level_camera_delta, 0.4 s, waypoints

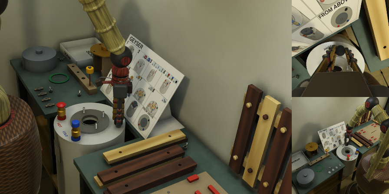R -45 927 1286, 0 100 -1, 10 -1 -100, 32. Base. Camera 986, 4 54 84, 100 -7 0

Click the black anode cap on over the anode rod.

R500509500500500500491 B500500500
